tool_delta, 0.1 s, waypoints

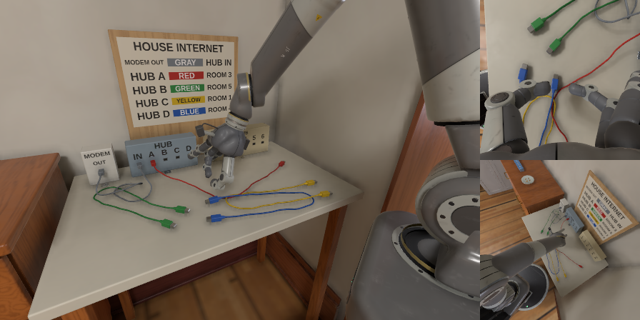R -83 328 566, -40 91 -10, -43 -10 90, 31, tips 0 -28 158, 30 124 157, 0 26 160, -30 125 157. Base. Camera 1223, 0 42 91, 100 -1 0

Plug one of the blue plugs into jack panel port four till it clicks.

R477480517490510521501t500500500i500500500m500500500r500499500 B500500500
